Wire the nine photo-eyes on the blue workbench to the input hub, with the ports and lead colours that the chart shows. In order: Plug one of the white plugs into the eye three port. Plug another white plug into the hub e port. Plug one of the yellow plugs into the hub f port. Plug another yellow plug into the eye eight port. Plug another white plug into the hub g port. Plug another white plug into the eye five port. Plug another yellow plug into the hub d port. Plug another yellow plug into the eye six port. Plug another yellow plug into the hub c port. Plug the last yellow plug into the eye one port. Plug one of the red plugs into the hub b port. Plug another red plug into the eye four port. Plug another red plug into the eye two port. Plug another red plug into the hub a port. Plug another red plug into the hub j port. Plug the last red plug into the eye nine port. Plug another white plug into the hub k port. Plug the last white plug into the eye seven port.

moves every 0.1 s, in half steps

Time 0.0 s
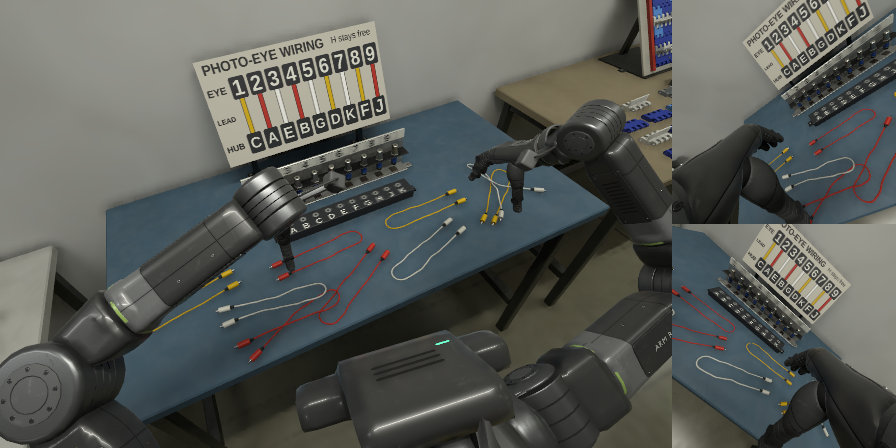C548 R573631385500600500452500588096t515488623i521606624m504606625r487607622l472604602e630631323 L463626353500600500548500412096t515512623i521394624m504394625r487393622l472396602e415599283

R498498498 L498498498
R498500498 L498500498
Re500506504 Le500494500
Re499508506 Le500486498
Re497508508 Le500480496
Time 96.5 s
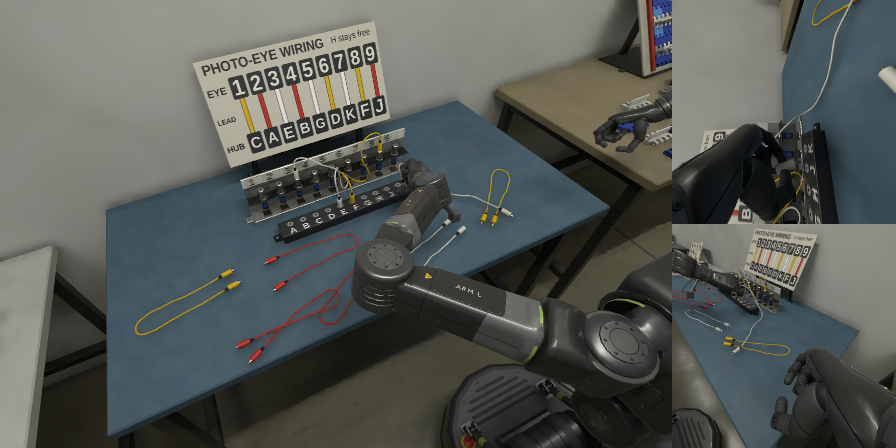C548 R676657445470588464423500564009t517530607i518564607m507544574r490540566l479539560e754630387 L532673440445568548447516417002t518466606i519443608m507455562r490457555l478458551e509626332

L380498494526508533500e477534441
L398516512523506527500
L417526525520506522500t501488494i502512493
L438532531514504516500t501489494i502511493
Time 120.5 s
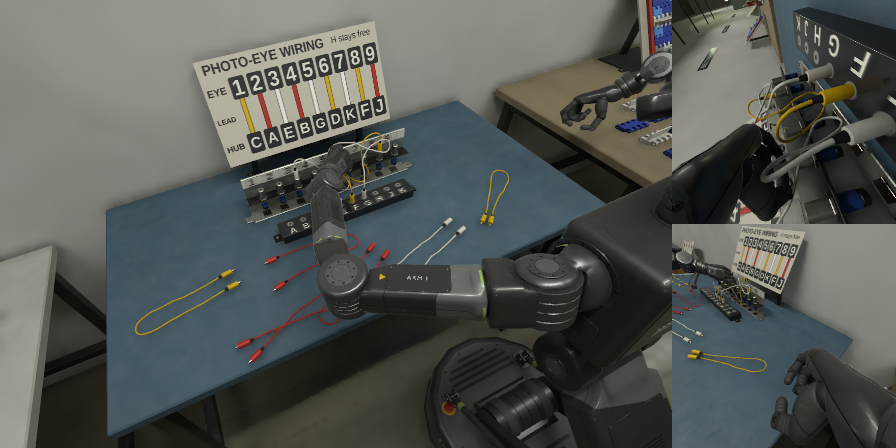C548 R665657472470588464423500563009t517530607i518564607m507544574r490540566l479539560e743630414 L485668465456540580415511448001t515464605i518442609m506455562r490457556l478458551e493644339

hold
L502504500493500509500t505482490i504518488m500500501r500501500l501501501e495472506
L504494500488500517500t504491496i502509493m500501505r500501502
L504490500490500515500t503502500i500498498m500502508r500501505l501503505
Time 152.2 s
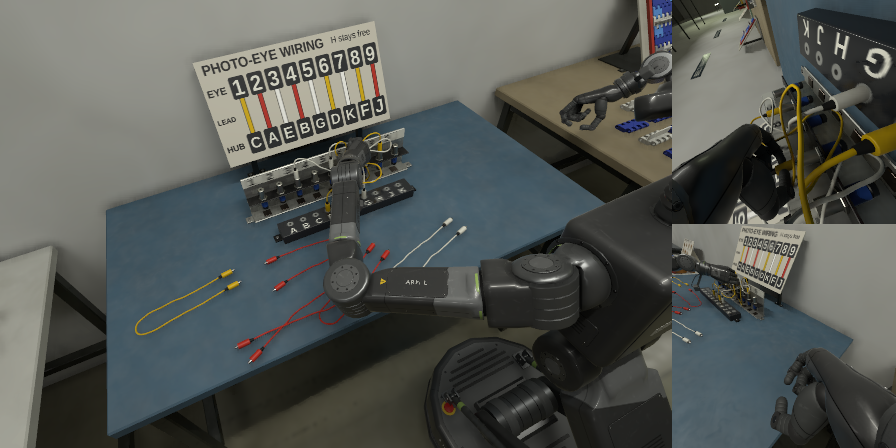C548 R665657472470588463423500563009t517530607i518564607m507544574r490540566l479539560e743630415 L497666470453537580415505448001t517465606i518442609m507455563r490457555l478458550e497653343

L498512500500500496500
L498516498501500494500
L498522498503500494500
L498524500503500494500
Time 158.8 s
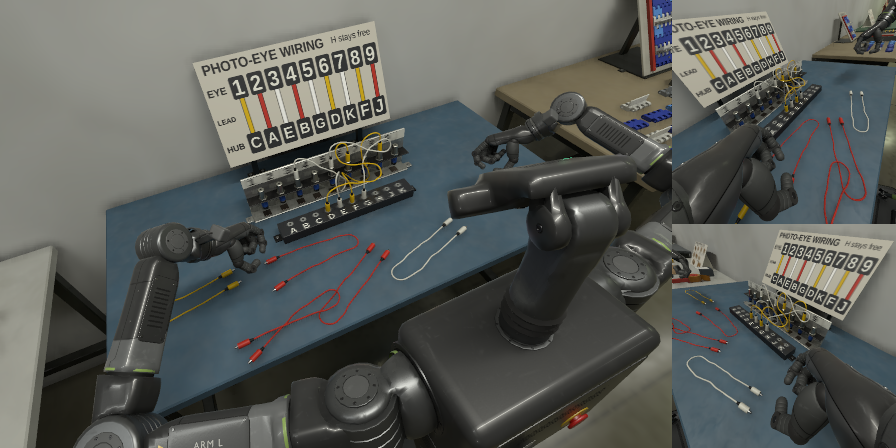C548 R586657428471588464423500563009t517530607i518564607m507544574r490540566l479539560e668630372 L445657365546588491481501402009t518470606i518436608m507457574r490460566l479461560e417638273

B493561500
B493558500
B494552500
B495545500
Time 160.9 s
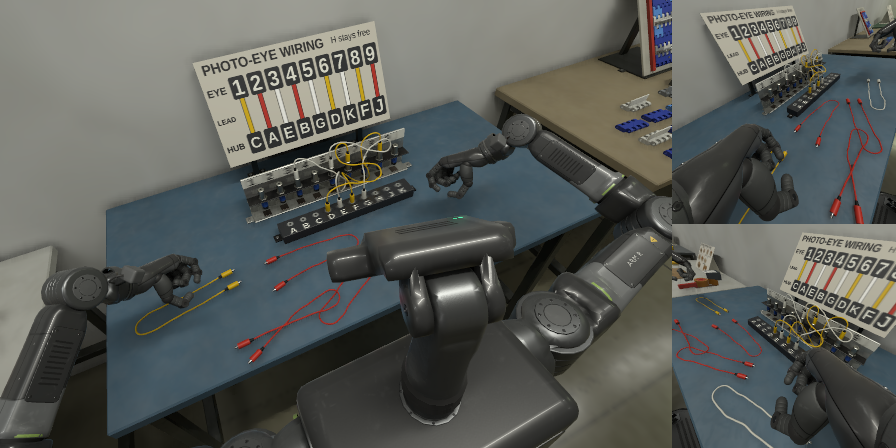C548 R556657410470588463423500563009t517530607i518564607m507544574r490540566l479539560e635630352 L415661351547588497493500400012t518472606i518434608m507457574r490460566l479461560e383638253

L505572563500444500500
L506576567500440500500
L509576565500442500500
L507574559502446500500
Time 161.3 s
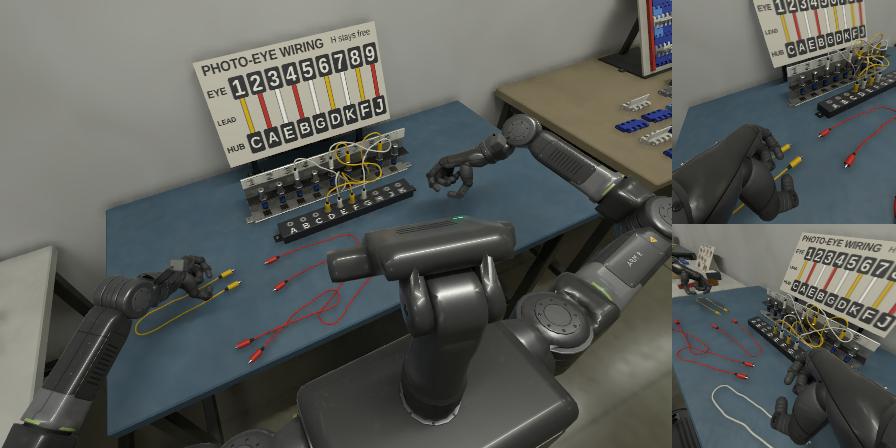C548 R556657410470588463423500563009t517530607i518564607m507544574r490540566l479539560e635630352 L415674363545588512526499404012t518472606i518434608m507457574r490460566l479461560e384643258

L505572541502456500500
L503566525502466500500
L503552510500480500500
L502534502500490500500
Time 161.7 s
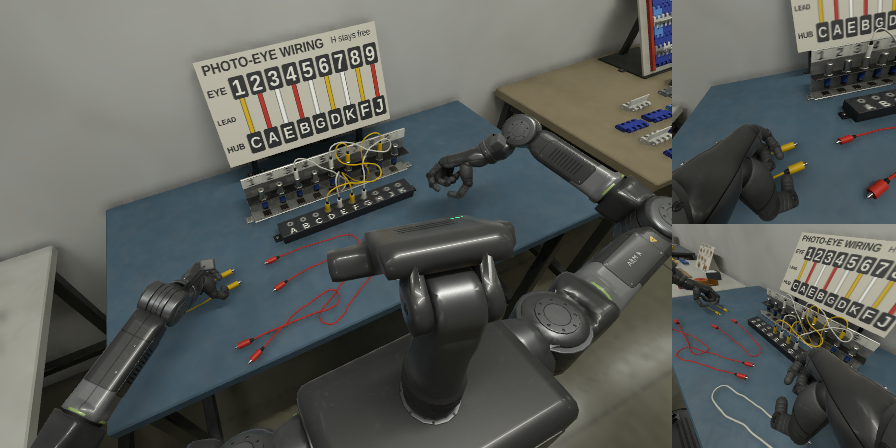C548 R556657410470588463423500563009t517530607i518564607m507544574r490540566l479539560e635630352 L417688371540588524552500415012t518472606i518434608m507457574r490460566l479461560e385649263

hold
L500504498
hold
hold
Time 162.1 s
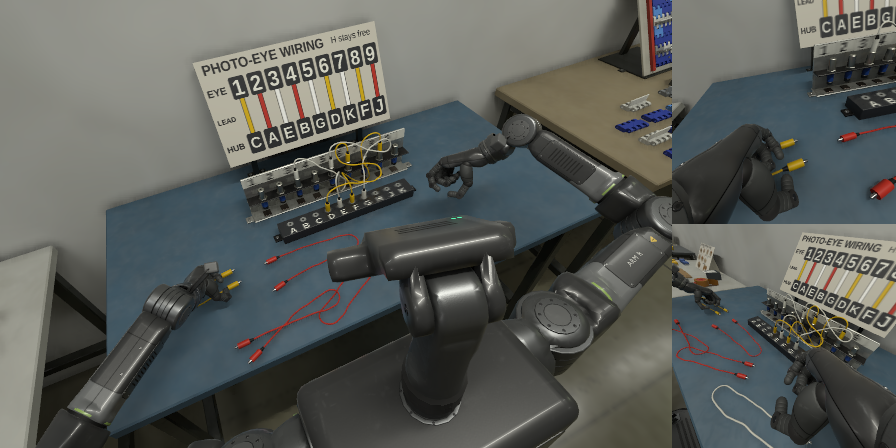C548 R556657410470588463423500563009t517530607i518564607m507544574r490540566l479539560e635630352 L417691371540588525554500416012t518472606i518434608m507457574r490460566l479461560e385650263

L502504504
L505510511
L510518519500502500500
L512524521
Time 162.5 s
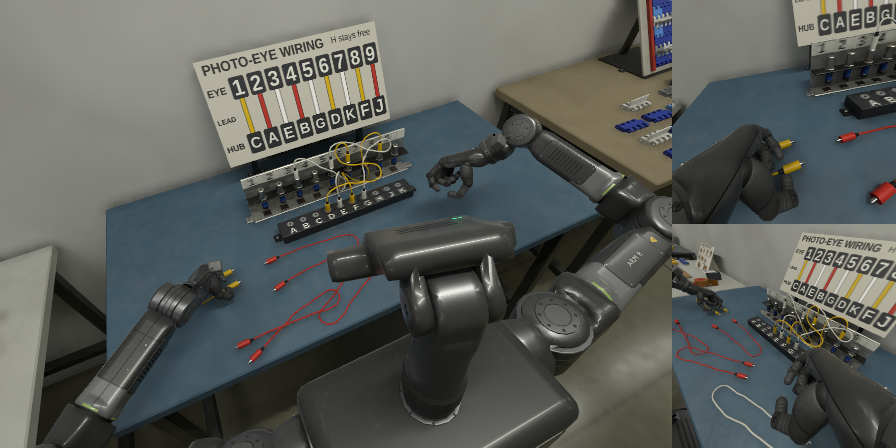C548 R556657410470588463423500563009t517530607i518564607m507544574r490540566l479539560e635630352 L418693373540588525553500415012t518472606i518434608m507457574r490460566l479461560e385652265

L510528515500502500500
L505528507
L502520502
L500512500
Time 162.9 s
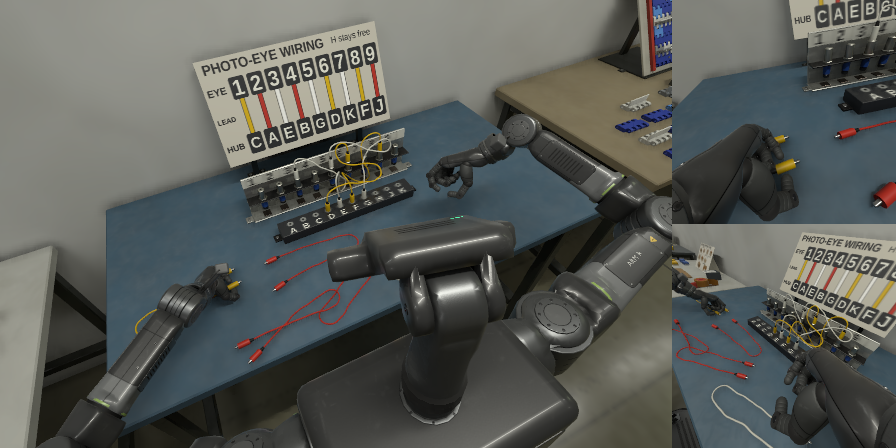C548 R556657410470588463423500563009t517530607i518564607m507544574r490540566l479539560e635630352 L419698376540588524552500415012t518472606i518434608m507457574r490460566l479461560e387655268

hold
L498502498
Li499500500
hold
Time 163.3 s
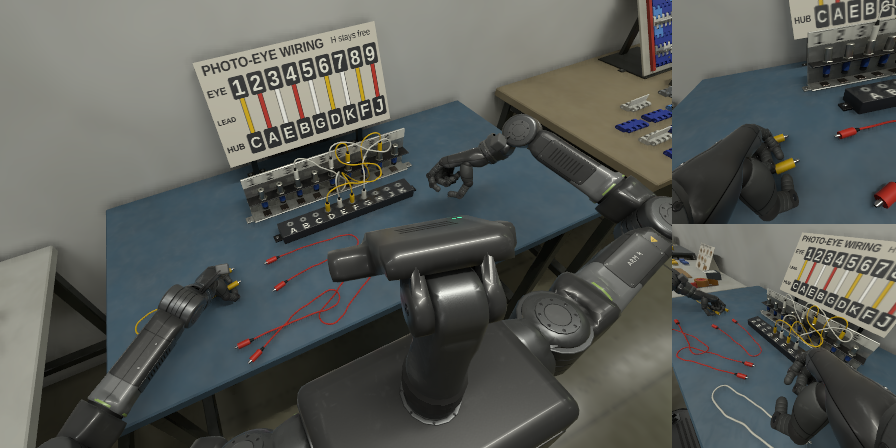C548 R556657410470588463423500563009t517530607i518564607m507544574r490540566l479539560e635630352 L419698376540588525552500415012t518472606i517434608m507457574r490460566l479461560e387655268

Lt499501500i499499500m499500501
L498502498500500500500t500495500i501505500
Le498494500
Lt500496500
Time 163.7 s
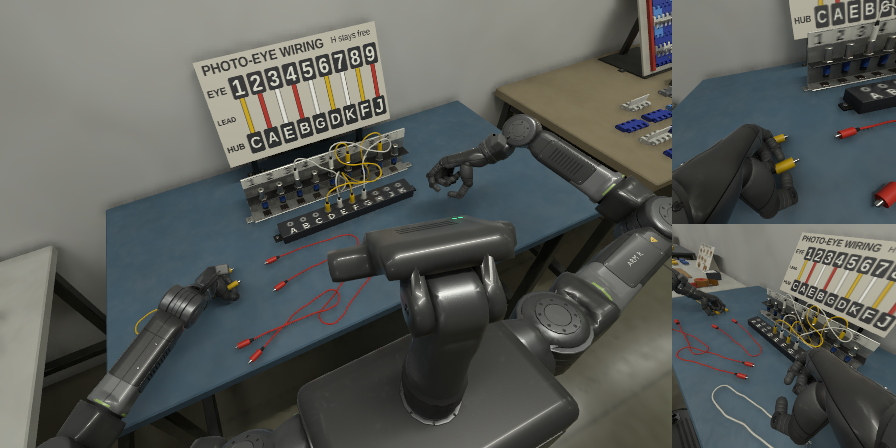C548 R556657410470588463423500563009t517530607i518564607m507544574r490540566l479539560e635630352 L419699376540588525552500415007t518469606i518437608m506457574r490460566l479461560e387655268

Lt499498500i500505500
Li500505500
Lt499498500i500505500
Lt500499500i500501500
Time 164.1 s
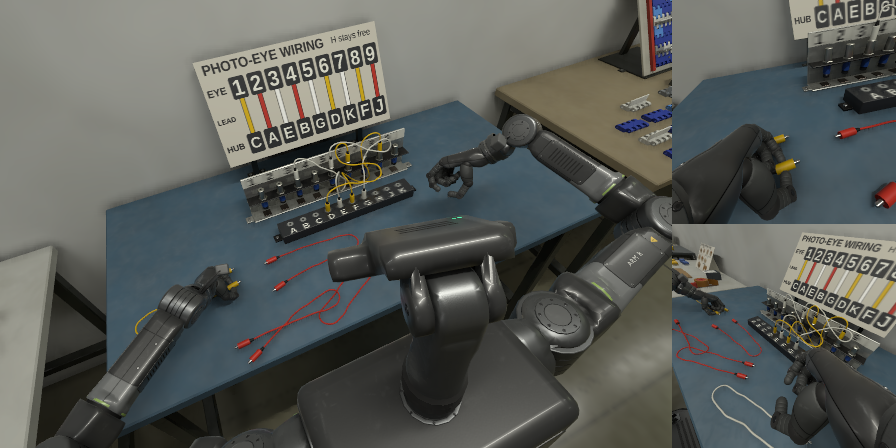C548 R556657410470588463423500563009t517530607i518564607m507544574r490540566l479539560e635630352 L419698376540588525552500415003t518468606i518441608m506457574r490460566l479461560e386654268

Lt500494497i501506496m501500498r500500498l500500499
Lt502486492i503513491m501500497r500500497l500500497
Lt502481489i504518488m500500497l501500497
Li504517490m500500497r500500497
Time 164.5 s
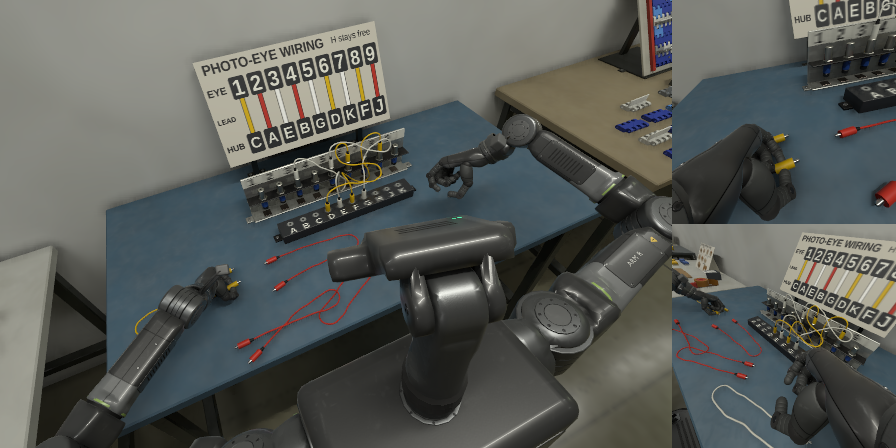C548 R556657410470588463423500563009t517530607i518564607m507544574r490540566l479539560e635630352 L419699376540588524552500415000t518465605i519443606m507457572r490460564l479461557e386654268

Lt502486493i503514493m500500497r500500497l501499497
Lt501490496i502510496m500500497
Lt501491496m500500497r500500497
Lt501488494i502512494m500500497r500500497l500500498
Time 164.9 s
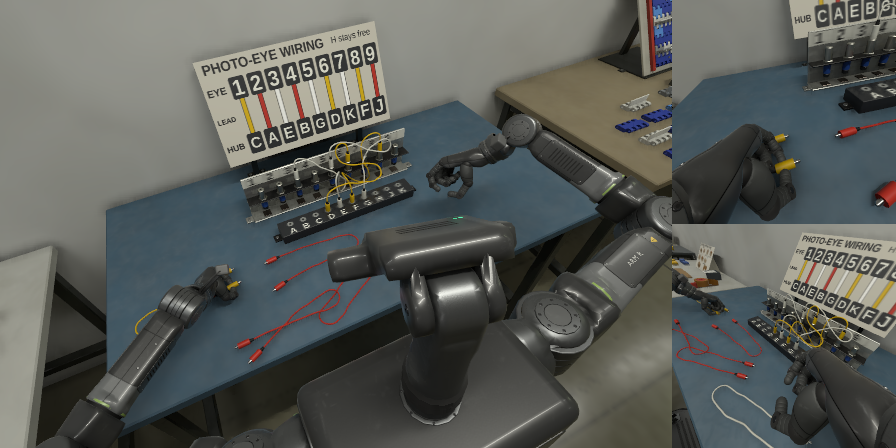C548 R556657410470588463423500563009t517530607i518564607m507544574r490540566l479539560e635630352 L419699375540588525553500415001t518465606i519443607m506457568r490460561l479460555e386654268

L500498498t501486492i502514492m500500497l500500498
L500492498t502484491i502516490m500500497r500499497l500500498
L500482498t502485492i501515491m500500497l500499498
L500468500t502490495i501511494r500499498
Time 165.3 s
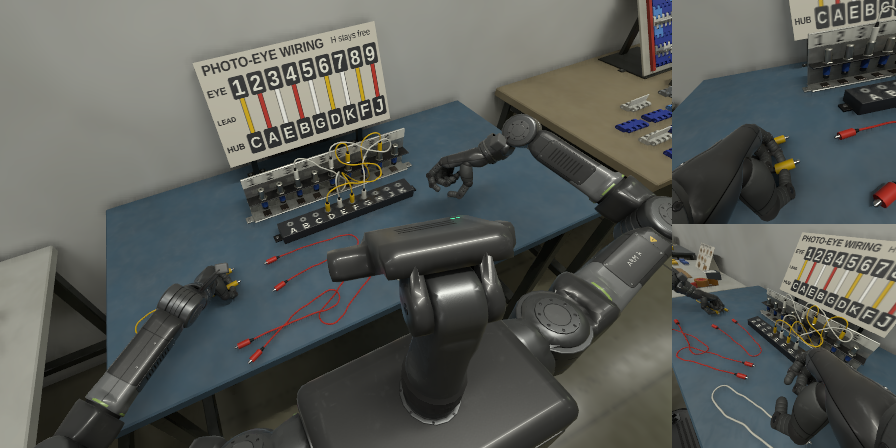C548 R556657410470588463423500563009t517530607i518564607m507544574r490540566l479539560e635630352 L419697375540588524553500415000t518465605i518443607m506457564r490459557l479459552e386654268

L500456500t501493496i501508496m500499498r500499498
L500454500l500499499
L498458498t501492496m500498499r499498499
L500470498
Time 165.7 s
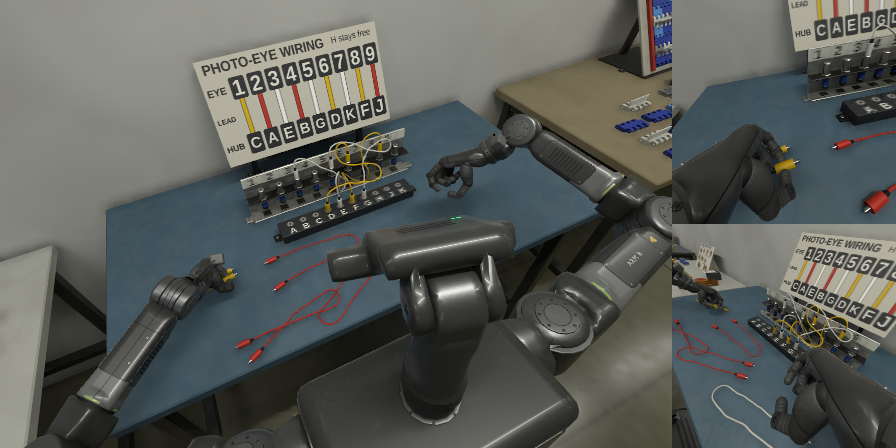C548 R556657410470588463423500563009t517530607i518564607m507544574r490540566l479539560e635630352 L419689375540588525553500415002t518466606i518443608m506455562r490458556l478458551e386651268

hold
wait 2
L498498498
L500498500500502500500
L506496505499506506500
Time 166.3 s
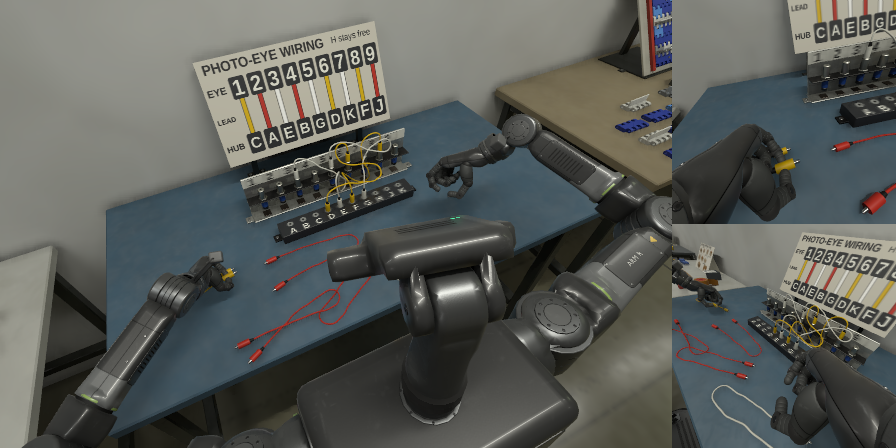C548 R556657410470588463423500563009t517530607i518564607m507544574r490540566l479539560e635630352 L419688375540588524552500415002t518466606i518443608m506455562r490457556l478458551e385651268

L517492512497514512500
L533488524491528523500
L546484536488538531500
L555482545488546537500
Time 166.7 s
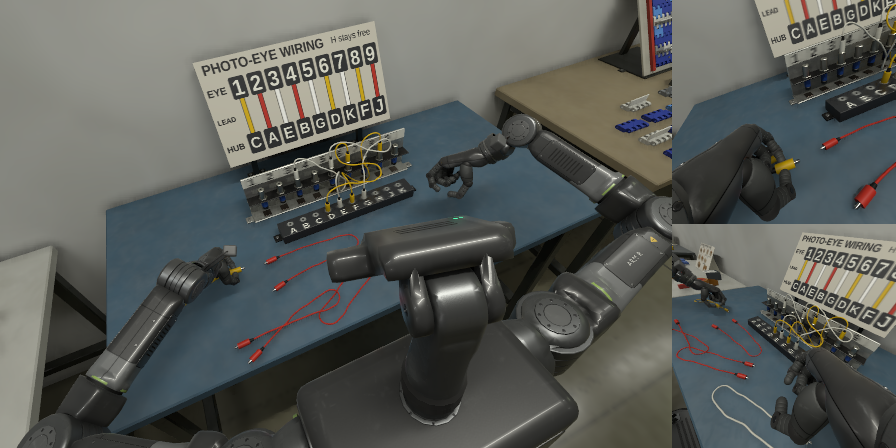C548 R556657410470588463423500563009t517530607i518564607m507544574r490540566l479539560e635630352 L424686380531594514537502407002t518466606i518443608m506455562r490457556l478458551e387651278

L559480545489548541500e521480597
L561480545493548543500e525476594
L560480541495548544500e530476586
L560482539499550542500e533478578
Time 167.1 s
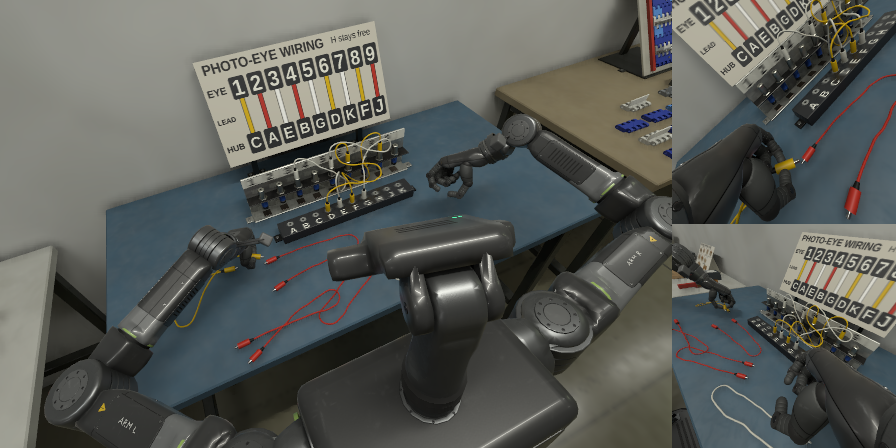C548 R556657410470588463423500563009t517530607i518564607m507544574r490540566l479539560e635630352 L435683388505600502504502400002t518466606i518443608m506455562r490457556l478458551e392647296

L560482539503550543500
L560484537509550541500t501490495i502511494
L560482537514548540500t501491496i502510495
L558484535516548538500t501490495i502510494
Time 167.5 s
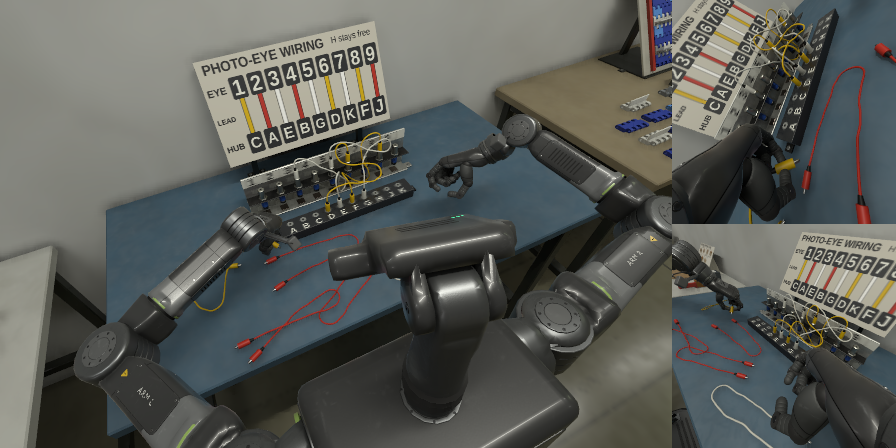C548 R556657410470588463423500563009t517530607i518564607m507544574r490540566l479539560e635630352 L446680396478597509470503405002t518466606i518443608m506455562r490457556l478458551e399643309

L558484535518550538500t502488494i503512493
L557486533522550537500t501490495i502510494
L557486533526550535500t502488494i503512493e519486526
L555486532529548531500t502486493i503514492e516492520
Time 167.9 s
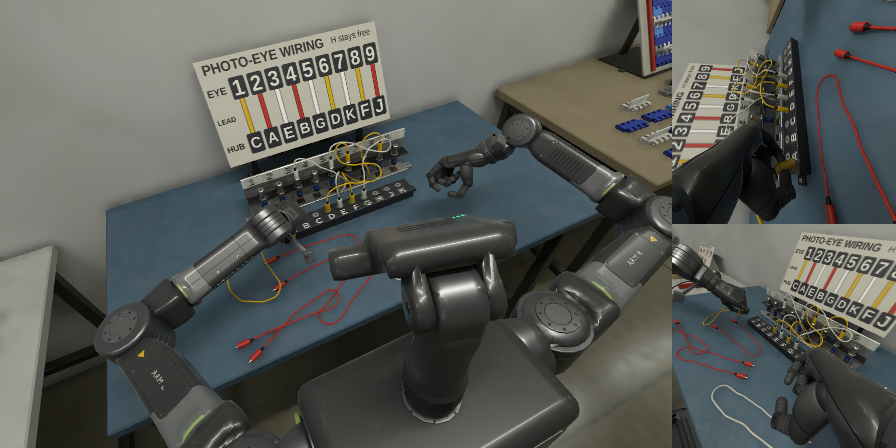C548 R556657410470588463423500563009t517530607i518564607m507544574r490540566l479539560e635630352 L457677405462586533439503421002t518466606i518443607m506455562r490457556l478458551e404641316

L553484532531550530500t502484491i503515490
L553488532533550526500t502482490i504517489
L548488534535550524500t502481489i504518488
L544492537538548520500
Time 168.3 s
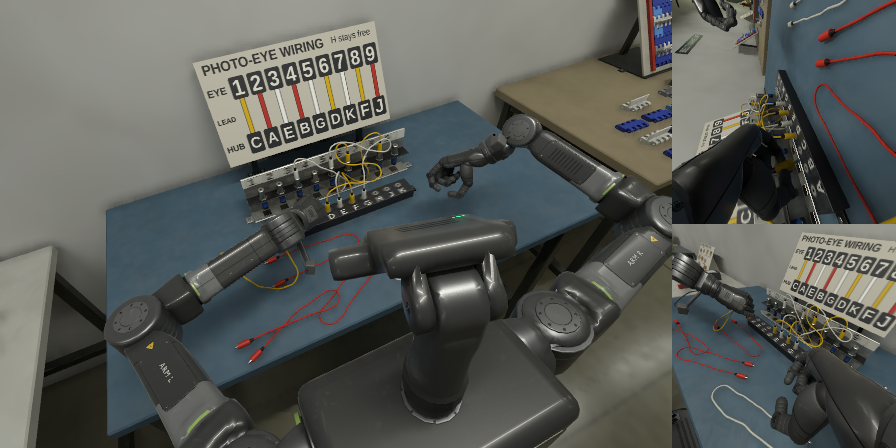C548 R556657410470588463423500563009t517530607i518564607m507544574r490540566l479539560e635630352 L468674413463568563415504447001t518465605i519443607m506455562r490457556l478458551e406641318

L536496540536546516500
L522512551535542514500
L505524561531538510500
L491534561523528507500
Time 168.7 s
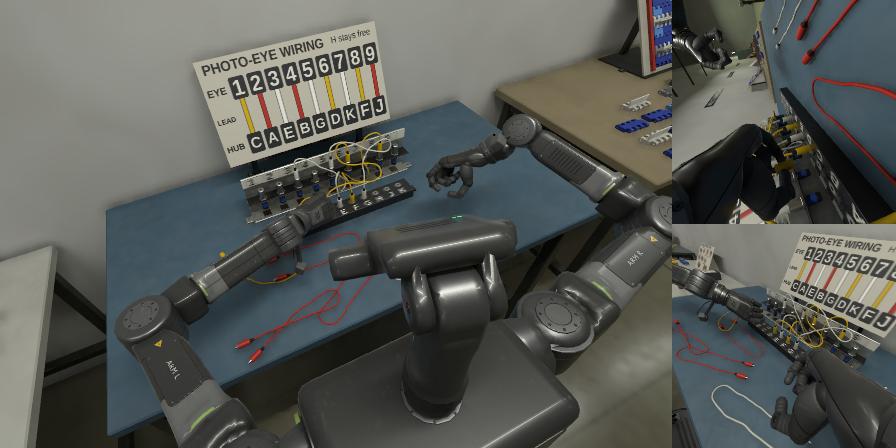C548 R556657410470588463423500563009t517530607i518564607m507544574r490540566l479539560e635630352 L474675422477550584404503472001t518465605i519443607m506455562r490457556l478458551e409644320

L486530553516518504500
L490524535508510501500t502482490i504517489
L496514518t502486493i503514492
L497504506t501491496i502510496m500500499r500499499
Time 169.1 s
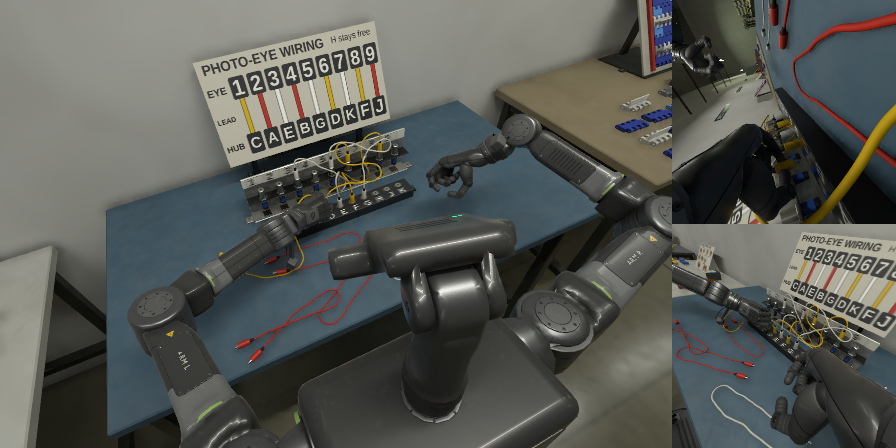C548 R556657410470588463423500563009t517530607i518564607m507544574r490540566l479539560e635630352 L473680432486541590401503484001t518465605i519443607m506455562r490457556l478458551e412643323

L498500500
Lm500500501
Lm500500501
hold
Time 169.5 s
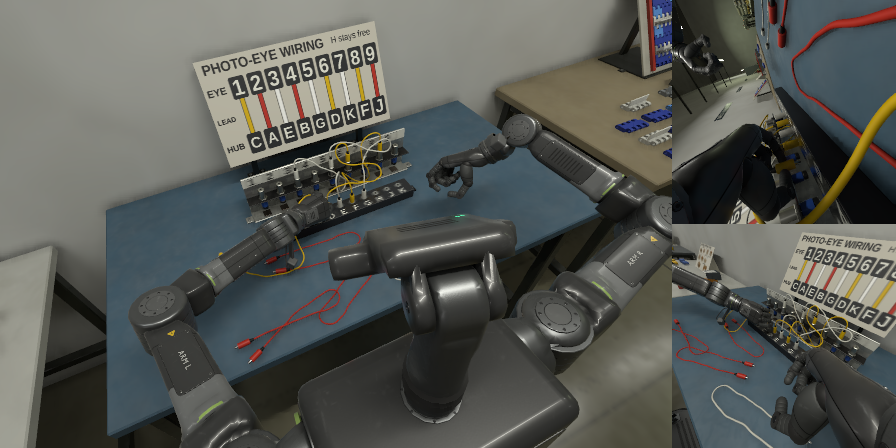C548 R556657410470588463423500563009t517530607i518564607m507544574r490540566l479539560e635630352 L473681433487541590401504484002t518466606i519443609m506455562r490456555l478458550e412643324

hold
hold
L500496496
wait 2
L498498496
hold
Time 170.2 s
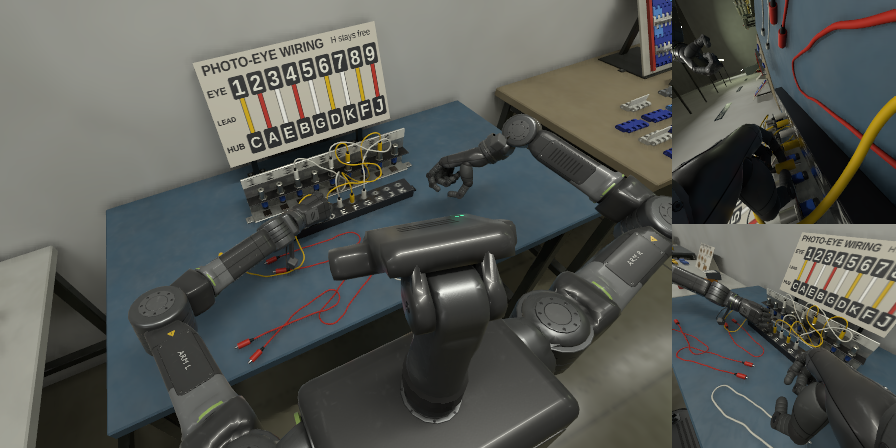C548 R556657410470588463423500563009t517530607i518564607m507544574r490540566l479539560e635630352 L473681433486541590401504484002t518466606i519443609m506455562r490456555l478458550e412643324

hold
hold
hold
hold
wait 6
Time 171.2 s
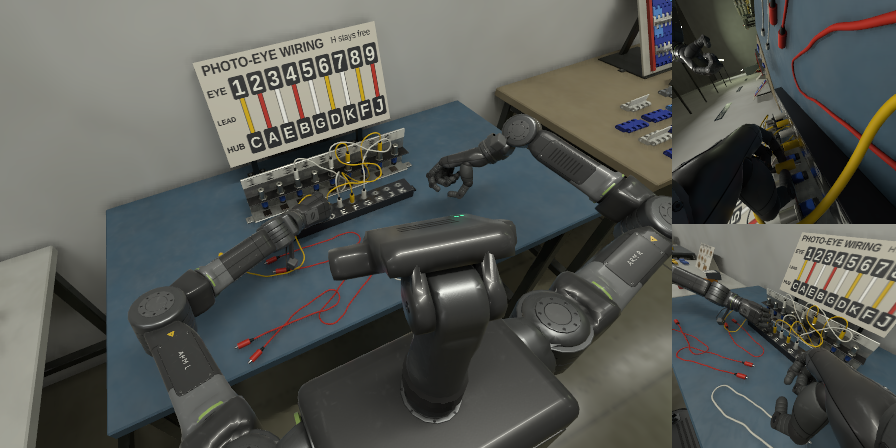C548 R556657410470588463423500563009t517530607i518564607m507544574r490540566l479539560e635630352 L473681433486541590401504484002t518466606i519443609m506455562r490456555l478458550e412643323

hold
L496502500500500496500
L496506500499500492500
L496510500499500492500
L498508498
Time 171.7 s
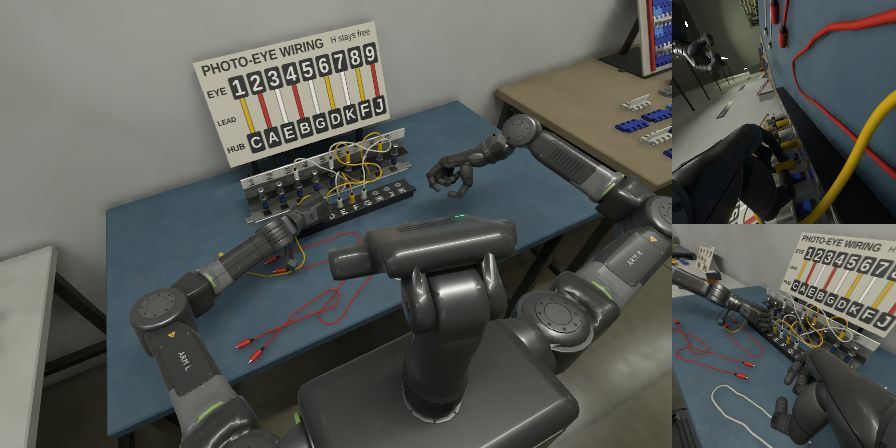C548 R556657410470588463423500563009t517530607i518564607m507544574r490540566l479539560e635630352 L472682433488542590402507484002t518466606i519443609m506455562r490456555l478458550e412644323

L498510498500500496500
L498508498503500494500
L498510498503500494500
L496510496501500494500t501489495i501511493r500500501
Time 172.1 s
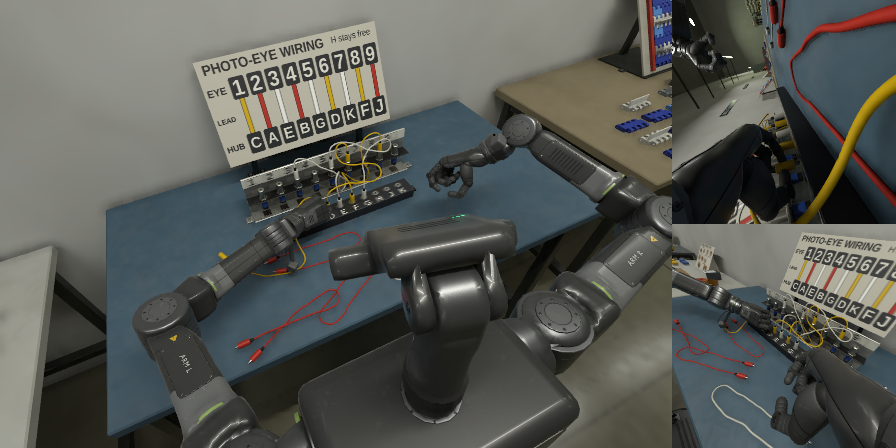C548 R556657410470588463423500563009t517530607i518564607m507544574r490540566l479539560e635630352 L472684433490541591402511484002t517466606i519443609m506455562r490456555l478458550e412647323

Lt502487494i502513492
Lt503485492i503515490
Lt504483491i504517489
Lt504481490i504518488
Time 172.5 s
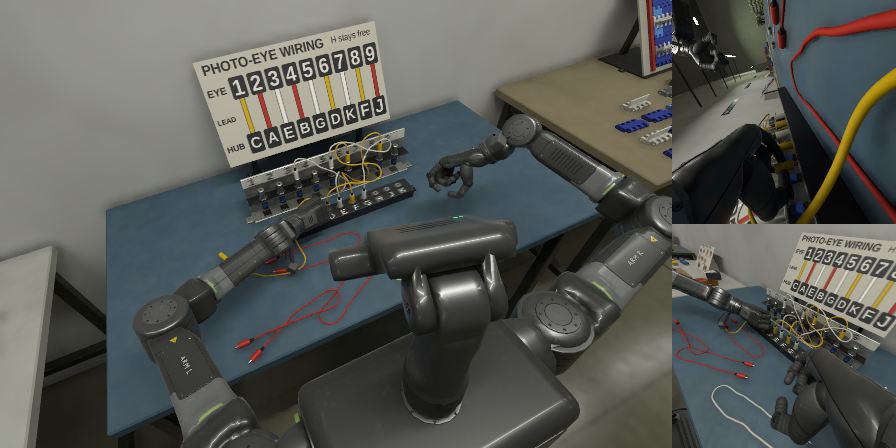C548 R556657410470588463423500563009t517530607i518564607m507544574r490540566l479539560e635630352 L472684433490542590402512484001t516465606i518443608m506455562r490457556l478458550e412648322

Lt504480488i504520486
L498506498500500498500
L498512498500500496500t504480488
L496516498501498494500
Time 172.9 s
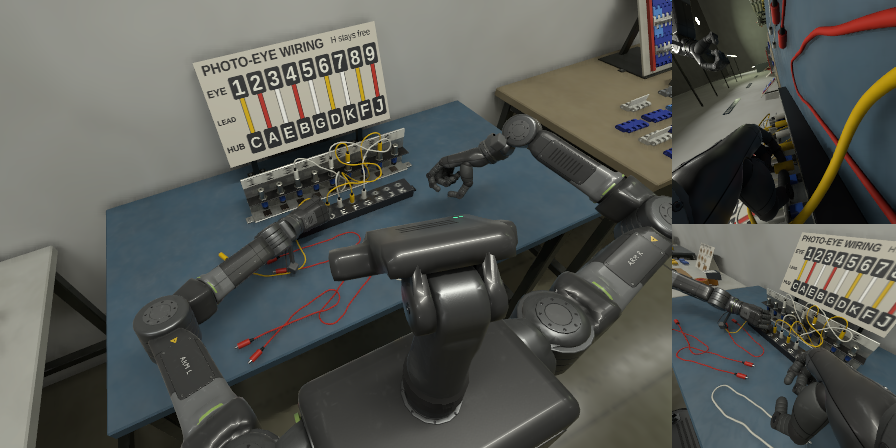C548 R556657410470588463423500563009t517530607i518564607m507544574r490540566l479539560e635630352 L472685433491541591402514484001t516465606i519443608m506455562r490457556l478458550e412648322

L496520500501498494500
L494524499501500494500
L494526499
L494526497
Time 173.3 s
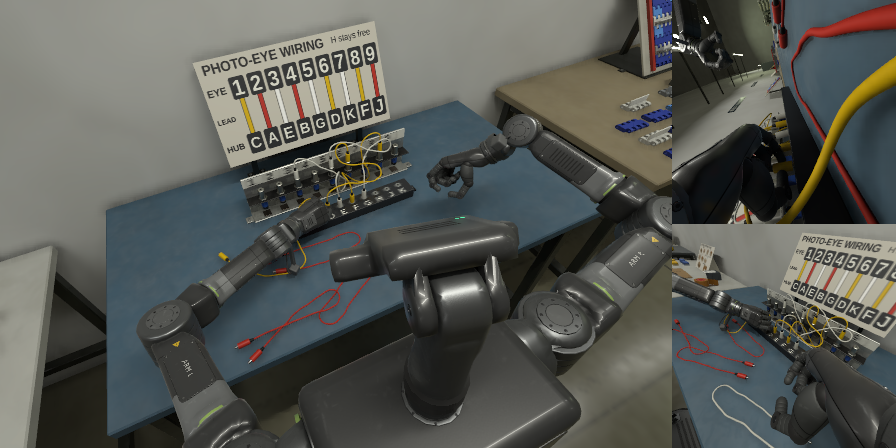C548 R556657410470588464423500563009t517530607i518564607m507544574r490540566l479539560e635630352 L473686433493540591403518485001t514464605i519443607m506455562r490457556l478458550e413651322

hold
hold
L496504498497498512500t506485492i503515492
L498494496496498522500t502495498i501506498
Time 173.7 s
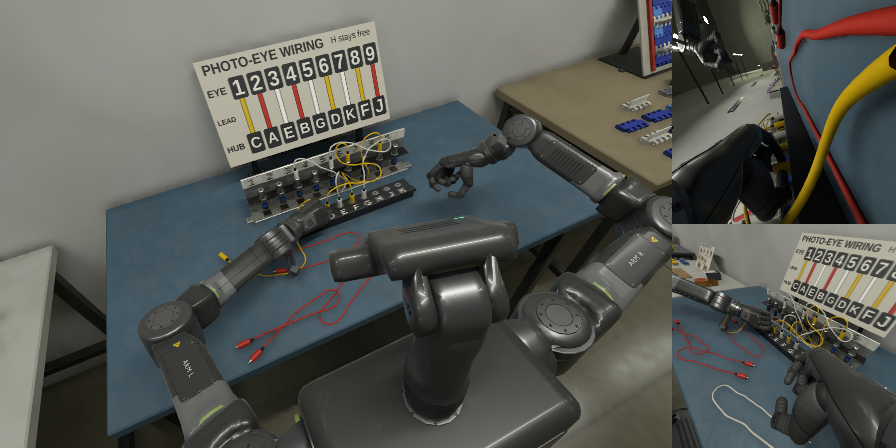C548 R556657410470588463423500563009t517530607i518564607m507544574r490540566l479539560e635630352 L473687433493541591403518484001t514464605i519443607m506455562r490457556l478458550e413651322

L498494496496498520500t500501500i501500500
Li501499499
L498496498t498501499i500499499
L498496496t499502499i500499499
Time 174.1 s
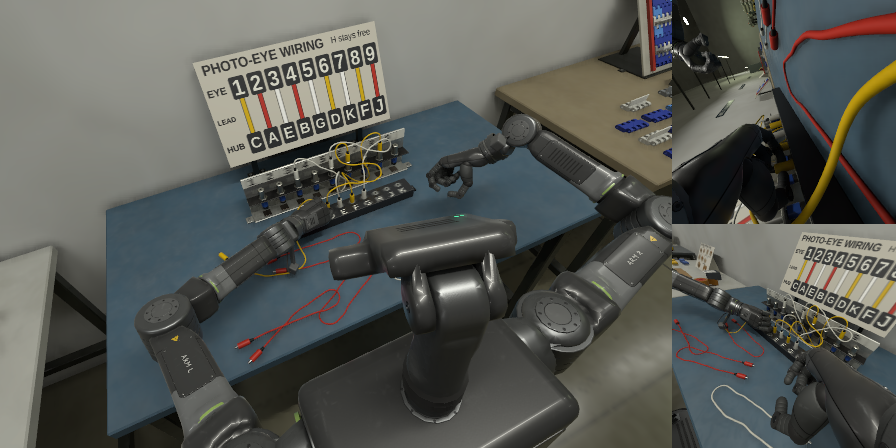C548 R556657410470588463423500563009t517530607i518564607m507544574r490540566l479539560e635630352 L472686433488542590402508483004t514467606i519441608m506455562r490457556l478458550e413648323

L501494488t499505500i499495500m500501502r500501501l500501501
L503490476t502506500m500501505r500500503l501503503
L507480455498500498500t503502501i499496500m500501506r500501504l500501504
L508470432495496493500m500500506r500503505l500501503
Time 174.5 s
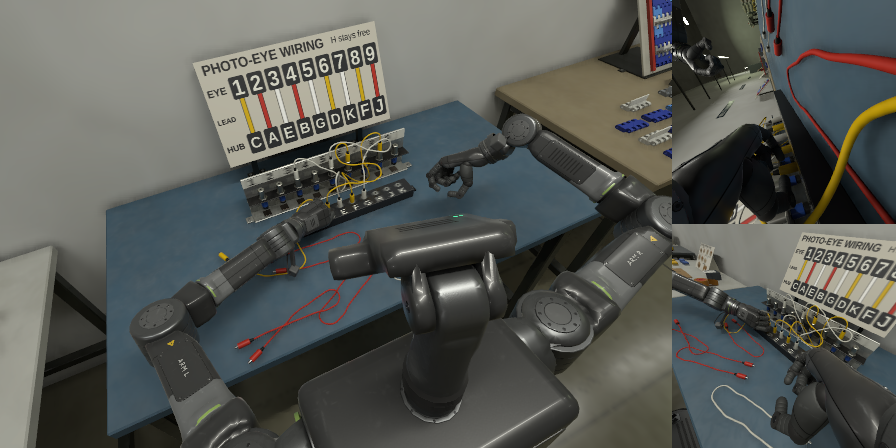C548 R556657410470588463423500563009t517530607i518564607m507544574r490540566l479539560e635630352 L473685429488542590402508483011t515472606i518436608m506456567r490457559l478460553e410649320

L510452411487492486500t502498500m500500506r500502506l500500505
L505442400480486482500m500501505r500500504
L490438398472482477500m500501504r500499503l501500504
L469448404467478470500r500500502
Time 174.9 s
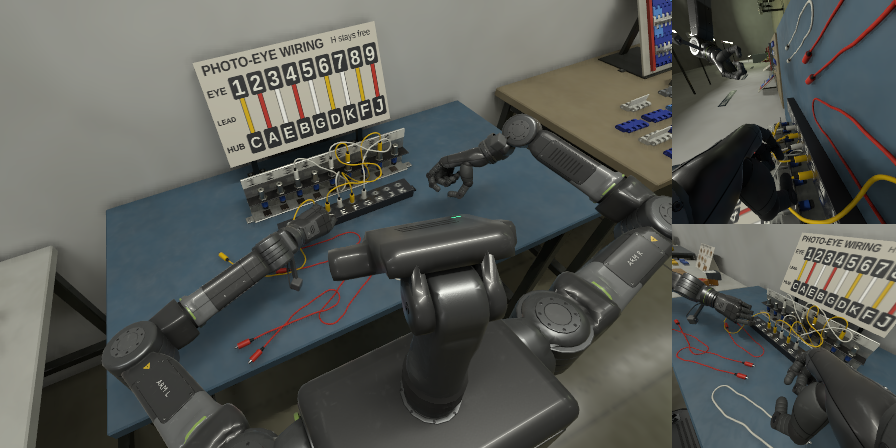C548 R556657410470588463423500563009t517530607i518564607m507544574r490540566l479539560e635630352 L474676413486552584404515475009t517470606i518435608m506457573r490459564l478461558e402651310

L446458413464476466500
L430468422460474463500r500501501e449456434
L422470425456472461500i500501500
L420472426456470461500
